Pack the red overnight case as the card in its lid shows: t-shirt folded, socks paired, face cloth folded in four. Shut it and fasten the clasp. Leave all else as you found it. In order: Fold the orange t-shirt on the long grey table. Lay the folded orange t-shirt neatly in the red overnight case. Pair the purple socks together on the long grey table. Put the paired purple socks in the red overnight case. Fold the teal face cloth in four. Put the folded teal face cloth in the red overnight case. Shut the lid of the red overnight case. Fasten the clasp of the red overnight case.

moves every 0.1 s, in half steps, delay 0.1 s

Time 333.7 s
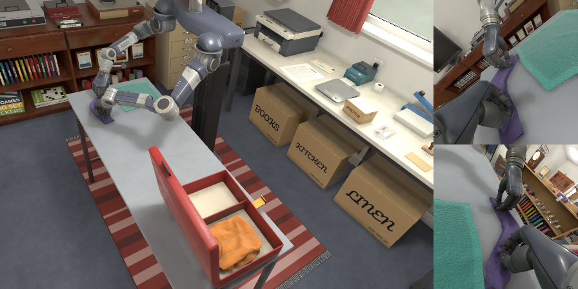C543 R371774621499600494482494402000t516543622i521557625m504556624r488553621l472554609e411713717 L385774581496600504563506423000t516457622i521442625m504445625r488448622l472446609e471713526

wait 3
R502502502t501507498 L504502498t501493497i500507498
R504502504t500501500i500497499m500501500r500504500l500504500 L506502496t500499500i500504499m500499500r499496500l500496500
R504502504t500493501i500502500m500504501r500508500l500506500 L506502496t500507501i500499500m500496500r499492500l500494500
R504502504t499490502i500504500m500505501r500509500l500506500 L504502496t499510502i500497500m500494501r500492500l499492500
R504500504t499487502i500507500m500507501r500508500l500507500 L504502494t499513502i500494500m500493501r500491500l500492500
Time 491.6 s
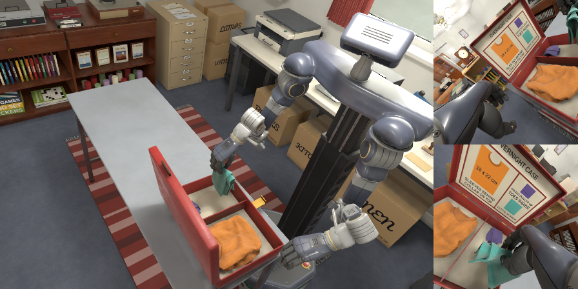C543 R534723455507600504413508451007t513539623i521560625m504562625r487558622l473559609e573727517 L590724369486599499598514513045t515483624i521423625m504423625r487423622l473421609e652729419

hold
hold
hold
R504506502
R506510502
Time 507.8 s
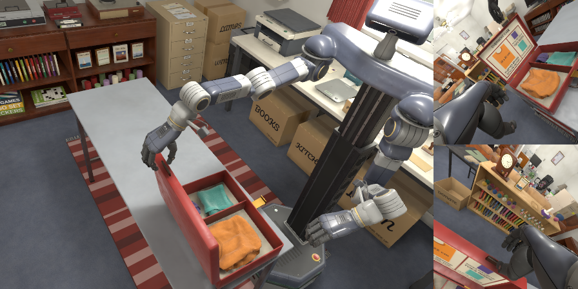C543 R480678413504600503415505448030t515525624i521569625m504569625r487570622l473572609e553641481 L608709381486599499598514513045t515483624i521423625m504423625r487423622l473421609e670714431

R508514505t500505499i500498500m500499500
R508518507t500503500i500497500m500497500r500497500l500497500
R507522509i500499500m500499500
R507524509t500506499i500497500m500498500r500495500l500495500
R508520507t500499500m500498500
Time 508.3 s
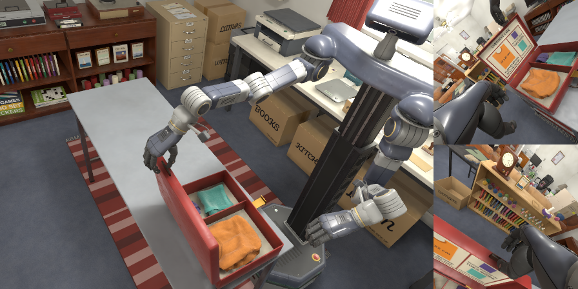C543 R481682413504600503415505448025t515528624i521567625m504567625r487566622l473568609e552648483 L608709381486599499598514513045t515483624i521423625m504423625r487423622l473421609e670714431

R508512505t500503500m500499500r500496500l500496500
R506508504t501507498i499497499m500498499
Rt501512497i499495498m500498499
R504506504m500498499
Rt501510497i500496499m500497499r500499500l500499500
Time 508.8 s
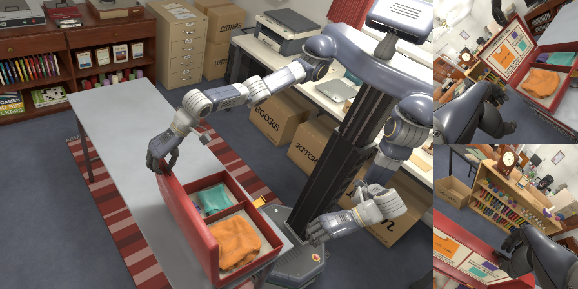C543 R482684414504600503415505448015t515534623i520561624m504565624r487562622l472564609e552651484 L608709381486599499598514513045t515483624i521423625m504423625r487423622l473421609e670714431

Rt501505499i500499500m500498500
Rt501506498i500499500r500499500l500499500
Rt501506498i500499500
Rt501508498i500498500m500498500r500498500l500498500
Ri500498500
Ri500498500
Rt501507498i500498500m500498500r500498500l500498500
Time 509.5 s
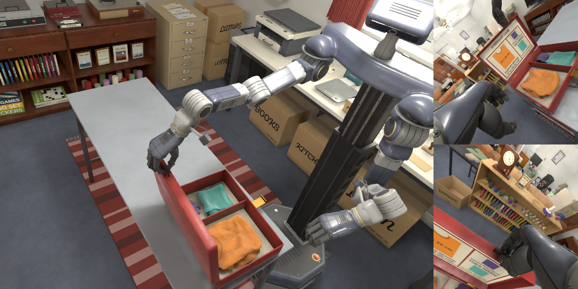C543 R482684414504600503415505448006t515538622i520557623m504561624r487559622l472561609e552651484 L608709381486599499598514513045t515483624i521423625m504423625r487423622l473421609e670714431

Ri500498500
Rt501507498m500498500r500498500l500498500
R502502502t501508498i500497500
Ri500497499m500499500r500498500l500499500
Rm500498500l500498500
Rt501507498m500499500r500498499
R502502502t501504499i500499500r501497499
R506502504t500503499i500500501m500501500r501498499
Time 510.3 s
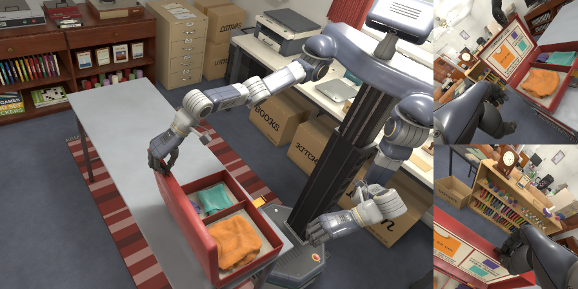C543 R482684414504600503415505448003t515539623i520556624m504557624r487557622l472557609e552651484 L608709381486599499598514513045t515483624i521423625m504423625r487423622l473421609e670714431

R508502507498500502500t500502500i500501501r500499500
R509502509t500501500
R511502509500500502500t500499500i500502500m500501501
R515500511500500502500t500497501m500501501r500498499
R519500513498500502500t500498501l500499500
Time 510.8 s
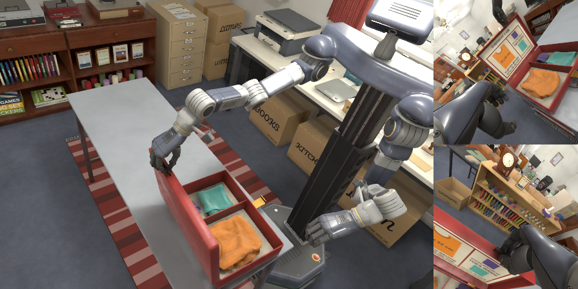C543 R484684415503600502415503447005t515539623i521558625m504559625r487557622l472557609e551657488 L608709381486599499598514513045t515483624i521423625m504423625r487423622l473421609e670714431

R521500516498500504500t500498501
R523500516498502506500t500498501e496528522
R525500518496502506500
R527502518496500506500t500497501
R529502520496500506500
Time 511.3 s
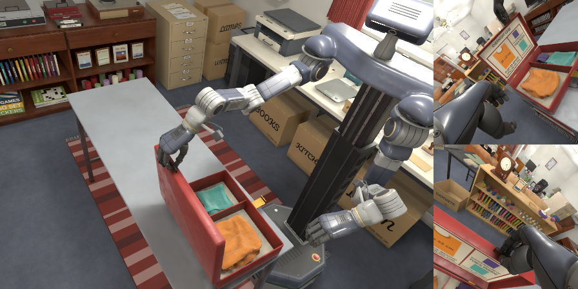C543 R489682418498600498415497448006t515538624i521558625m504559625r487557622l472556609e551667494 L608709381486599499598514513045t515483624i521423625m504423625r487423622l473421609e670714431

R531502520495500508500
R533504520495500508500
R531504520495500508500
R531506520495500508500
R529506518495500508500
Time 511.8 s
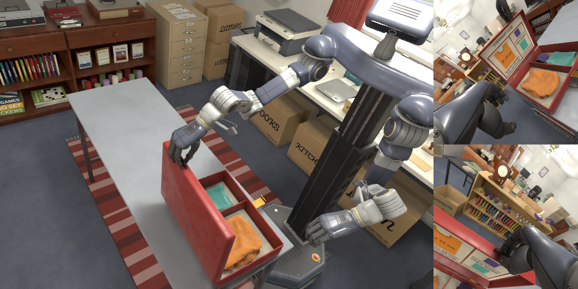C543 R497682423490599494415488448007t515537624i521558625m504559625r487557622l472556609e554678501 L608709381486599499598514513045t515483624i521423625m504423625r487423622l473421609e670714431

R527506518498500506500
R525506516498500506500
R523506516498500506500
R521506514498500504500
R517508511498500504500
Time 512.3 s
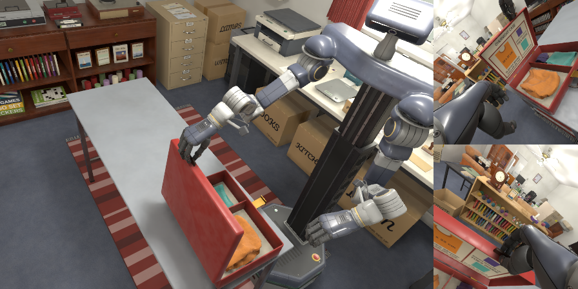C543 R503682427484598490416481449007t515537624i521558625m504559625r487556622l472556609e557685505 L608709381486599499598514513045t515483624i521423625m504423625r487423622l473421609e670714431

R513506509498500504500
R511506509
R511508509500500502500
R510506507498500502500
R508506505
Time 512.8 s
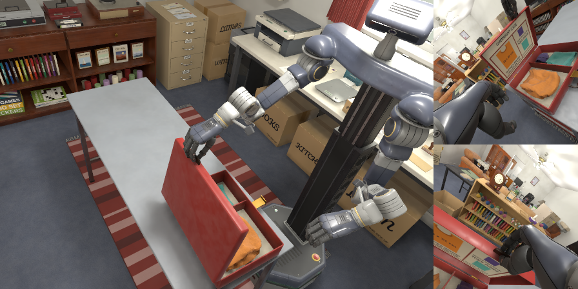C543 R506683429481598488417478449007t515537624i521558625m504559625r487556622l472556609e559688507 L608709381486599499598514513045t515483624i521423625m504423625r487423622l473421609e670714431

hold
hold
hold
R506506504500500502500
R511506509500500504500
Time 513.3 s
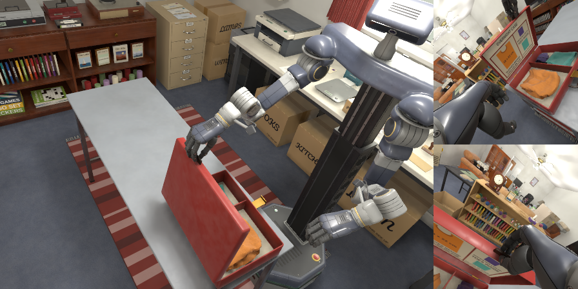C543 R507683430480597488417477449007t515537624i521558625m504559625r487556622l472556609e559689508 L608709381486599499598514513045t515483624i521423625m504423625r487423622l473421609e670714431

R515508511498500504500
R517508511498500504500
R519508511498500506500
R521508514498500506500
R523510516496500506500e513516519
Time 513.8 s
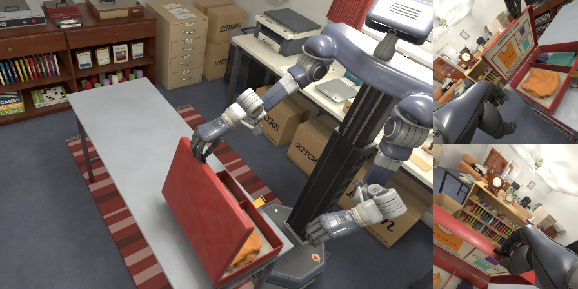C543 R512684432476596486418472450007t515537624i521558625m504559625r487556622l472556609e563694511 L608709381486599499598514513045t515483624i521423625m504423625r487423622l473421609e670714431

R527510518495500508500
R531512520495500510500r500502500l500502500
R535514521493500510500i500501500r500504500l500503500
R536518523493500510500t500498500r500504500l500504500
R538520525493500512500t500498500i500502501m500501500r500503500l500504500
